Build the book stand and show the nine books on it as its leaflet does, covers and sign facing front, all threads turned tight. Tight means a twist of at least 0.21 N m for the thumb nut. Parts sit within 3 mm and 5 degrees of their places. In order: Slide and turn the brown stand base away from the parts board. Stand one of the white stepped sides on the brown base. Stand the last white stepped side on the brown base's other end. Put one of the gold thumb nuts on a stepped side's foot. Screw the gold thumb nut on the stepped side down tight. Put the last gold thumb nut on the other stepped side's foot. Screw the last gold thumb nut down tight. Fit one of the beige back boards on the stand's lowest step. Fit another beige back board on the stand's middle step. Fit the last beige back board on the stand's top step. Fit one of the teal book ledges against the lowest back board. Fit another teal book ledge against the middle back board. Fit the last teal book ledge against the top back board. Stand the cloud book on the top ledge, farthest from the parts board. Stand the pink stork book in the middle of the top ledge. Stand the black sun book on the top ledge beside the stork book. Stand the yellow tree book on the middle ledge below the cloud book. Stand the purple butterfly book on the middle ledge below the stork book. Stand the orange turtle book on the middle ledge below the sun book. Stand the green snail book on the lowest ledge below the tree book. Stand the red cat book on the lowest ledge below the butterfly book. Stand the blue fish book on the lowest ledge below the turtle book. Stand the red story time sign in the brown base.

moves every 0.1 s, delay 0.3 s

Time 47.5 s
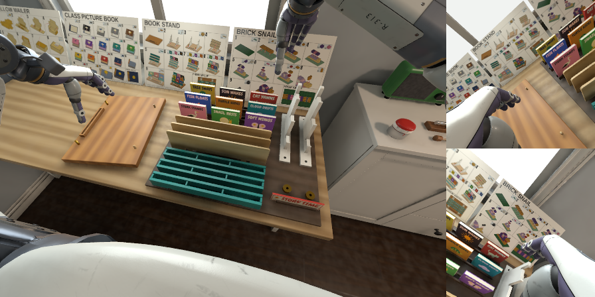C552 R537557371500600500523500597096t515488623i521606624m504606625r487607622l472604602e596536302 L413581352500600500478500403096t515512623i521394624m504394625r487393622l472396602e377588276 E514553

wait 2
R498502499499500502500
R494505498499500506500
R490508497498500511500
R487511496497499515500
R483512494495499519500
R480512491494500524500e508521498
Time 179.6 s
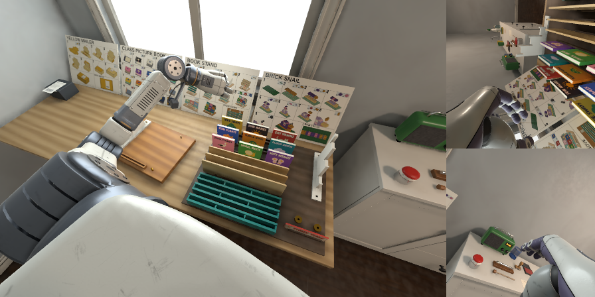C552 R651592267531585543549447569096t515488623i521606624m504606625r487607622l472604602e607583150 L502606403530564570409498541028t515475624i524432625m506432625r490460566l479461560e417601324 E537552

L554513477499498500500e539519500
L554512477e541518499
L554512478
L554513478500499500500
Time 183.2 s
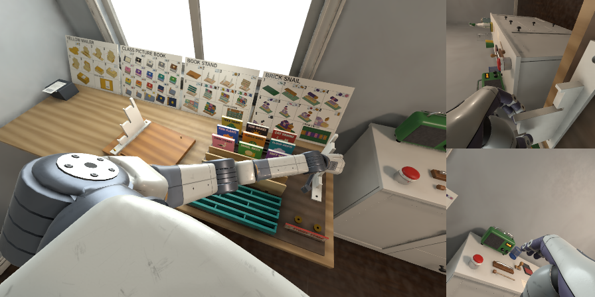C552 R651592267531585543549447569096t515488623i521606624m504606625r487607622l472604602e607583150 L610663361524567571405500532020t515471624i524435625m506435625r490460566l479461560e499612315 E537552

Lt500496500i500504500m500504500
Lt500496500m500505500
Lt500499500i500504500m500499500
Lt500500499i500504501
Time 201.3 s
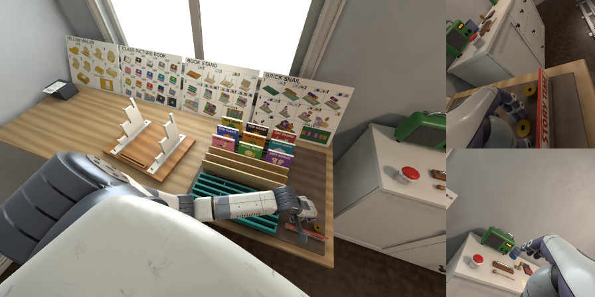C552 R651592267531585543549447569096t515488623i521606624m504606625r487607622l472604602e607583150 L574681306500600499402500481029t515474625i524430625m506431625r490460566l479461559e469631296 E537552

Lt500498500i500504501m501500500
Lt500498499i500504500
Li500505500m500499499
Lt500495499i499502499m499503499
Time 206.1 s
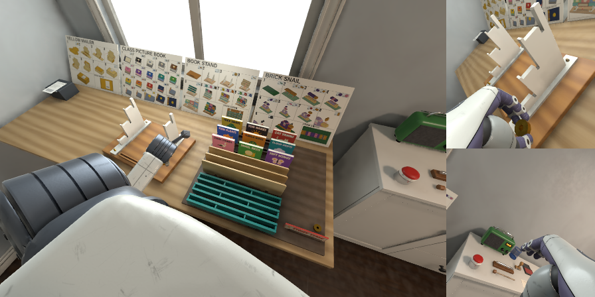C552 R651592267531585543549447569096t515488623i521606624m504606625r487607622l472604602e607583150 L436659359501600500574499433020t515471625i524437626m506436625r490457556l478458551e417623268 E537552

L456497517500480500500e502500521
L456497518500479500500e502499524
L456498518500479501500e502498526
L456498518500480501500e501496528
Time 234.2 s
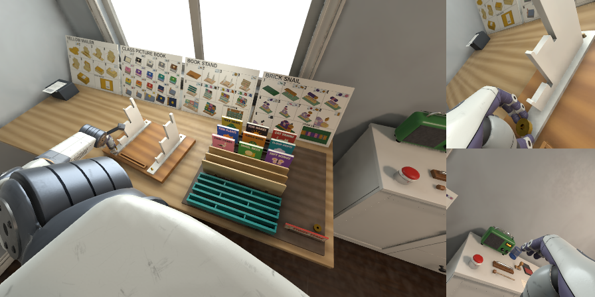C552 R651592267531585543549447569096t515488623i521606624m504606625r487607622l472604602e607583150 L366675385500600499566499425025t517473624i524434625m507433625r490459557l478459552e389594291 E537552

L500501501499441501500t499501500i500499500r500500502l501501502
L500500500499459501500t499498500m500501500r500501508l501502507e528494546
L500499500499485500500t500491498i499503499m500503499r500500506l501501505
L499499499499516500500t501485497i499506499m499506498r500499500l500499500
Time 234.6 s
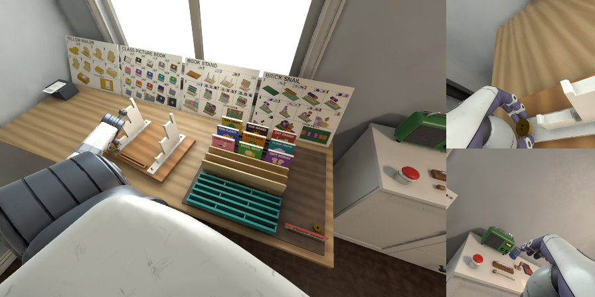C552 R651592267531585543549447569096t515488623i521606624m504606625r487607622l472604602e607583150 L367675385500600500600500497025t517474624i524434625m507433625r490459557l478459552e403604304 E537552

L499500499500540500500t501486496i499506499r500500497l501499497
L499500498500554500500t500486496m500505498r500500497
L499500498500560499500i499505499m500505499r500500497l500499498
L499500499499562499500l500500498e462474460
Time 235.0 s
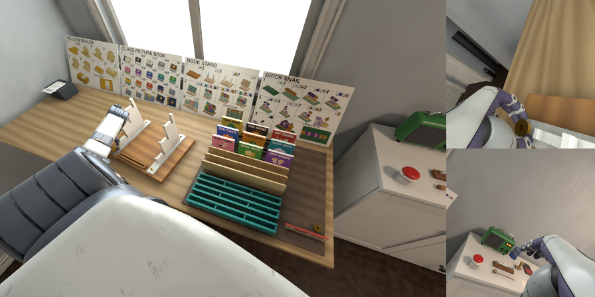C552 R651593267531585543549447569096t515488623i521606624m504606625r487607622l472604602e607583149 L367674385500600499597500523021t516471624i523436624m506435624r490459563l479460557e408603312 E537552

L499500499500561499500r500499497l500500498
L499500499500552499500t498487496l500499498
L498499499501538500500r500499498l500499498
L498500500501528500500i500506498
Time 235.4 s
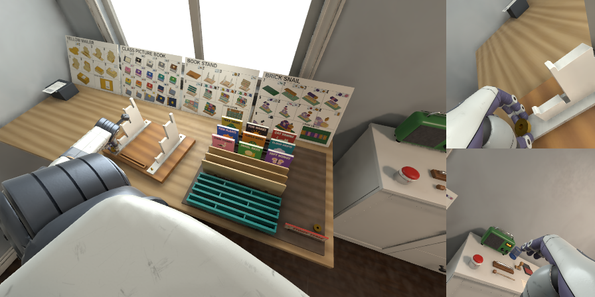C552 R651592267531585543549447569096t515488623i521606624m504606625r487607622l472604602e607583150 L367675385500600499586499449020t517471624i523436625m506436624r490459559l479459554e394599294 E537552

L499500500501524499500
L499500500500523499500r499499499
L498499500500519500500t499492498i499503499m500503499r500499499e495480512
L497499500500508501500t500498500i500501500m500501500r501500500
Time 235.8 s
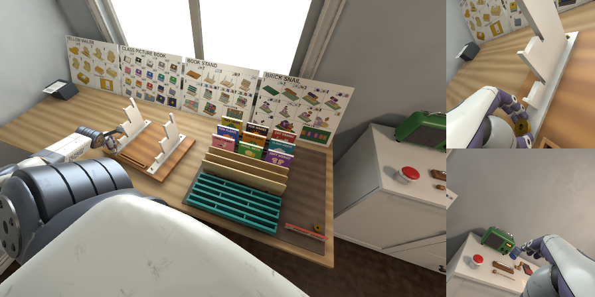C552 R651592267531585543549447569096t515488623i521606624m504606625r487607622l472604602e607583150 L367675385500600499545499410020t517470624i523436625m506435625r490458557l478459551e386588291 E537552

L498500500500495500500t501502500i500499500m500499500r500501501
L499500500500485500500i500498500m500498500
L500500500500479500500
L500500500501476500500
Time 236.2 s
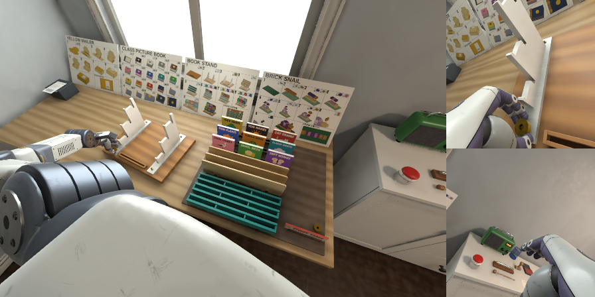C552 R651592267531585543549447569096t515488623i521606624m504606625r487607622l472604602e607583150 L367675385500600499522499403021t517471624i524436625m506435625r490457556l478459551e384581295 E537552

L499500501501476500500
L499500501500472501500e514530495
L500500501500459501500
L501500500500447501500
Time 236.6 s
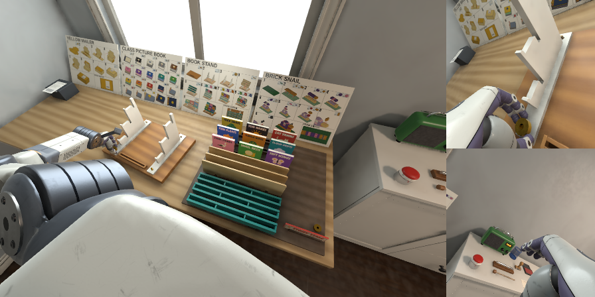C552 R651592267531585543549447569096t515488623i521606624m504606625r487607622l472604602e607583150 L367675385500600499546499411024t517473624i524434625m506433625r490458557l478459551e385585292 E537552

L501499501500441501500
L500500502500440501500e537518545
L500500502500442501500
L500500501499448501500t499501501i500502501m500503501r500501509l501502509
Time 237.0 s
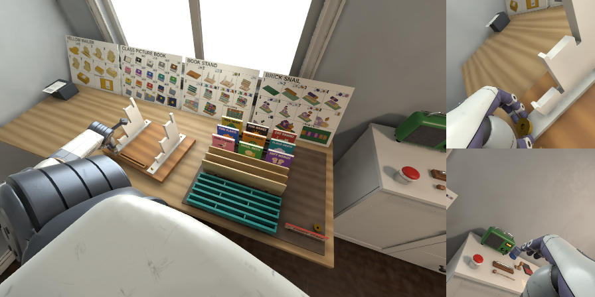C552 R651592267531585543549447569096t515488623i521606624m504606625r487607622l472604602e607583150 L367674385500600499585499448025t516474624i524434625m506433625r490458557l478459551e393598294 E537552

L501500500t499496500i500499501m500501500l501502508e521496534
L500500499499498500500t500490498i500502499m500503499r500500504l500501504
L499499499499526500500t501484496i499506498m500507497r500500497l500500498
L499499499500544499500t501484496r500500497
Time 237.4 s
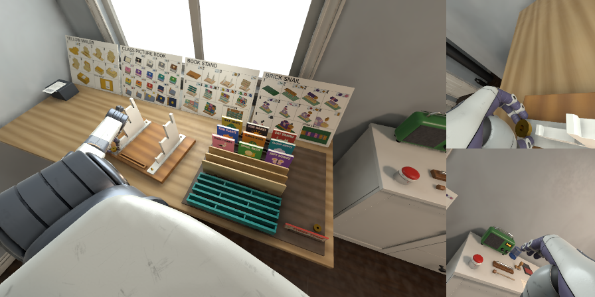C552 R651593267531585543549447569096t515488623i521606624m504606625r487607622l472604602e607583150 L366675385500600500597500524026t516475624i524434625m506434625r490459559l479460553e408603312 E537552

L499499499500555499500i499505499r500500497l501499498
L499499499500560499500t499486496r500500497l501499498
L499499499500562500500l501499498e465471464
L499499500500561500500t498486496r500499497l500500498
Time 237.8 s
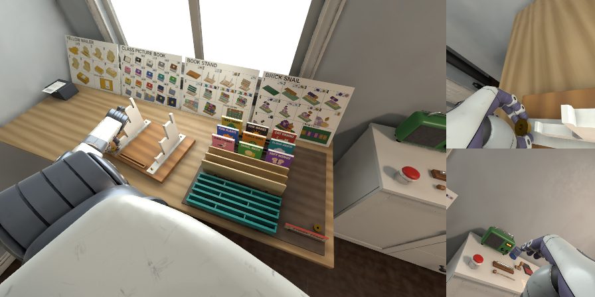C552 R651592267531585543549447569096t515488623i521606624m504606625r487607622l472604602e607583150 L367675385500600499600500502020t517471624i523436624m506436624r490460562l479461556e402602306 E537552

L499499500501548499500l500500498
L499499500501533499500
L499499500501523500500t498487496r500499498l500499498
L499499500500521500500
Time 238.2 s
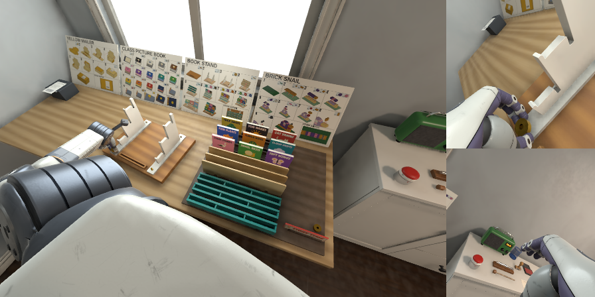C552 R651593267531585543549447569096t515488623i521606624m504606625r487607622l472604602e607583150 L367675385500600498570499429020t517470624i523436625m506436625r490459559l479460554e389592292 E537552

L499499500500521500500
L498499500500520500500t498490497i500504499m500505498r499499499e497489507
L498499500501510500500t499496499i500501500m500502500r500499500
L498499500501499500500t500501500i500499500m500499500r500500501e499496502
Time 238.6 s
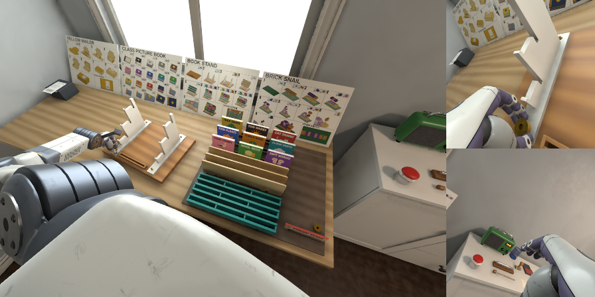C552 R651593267531585543549447569096t515488623i521606624m504606625r487607622l472604602e607583150 L367675385500600499538499407020t516470624i523436625m506435625r490458556l478459551e385583293 E537552

L499500500500488500500t500503500i500497500m500497500e500500500
L500500501500481500500t500502500r500501500
L500500501500477500500
L499499500501475500500t500501500r500501501l500501501
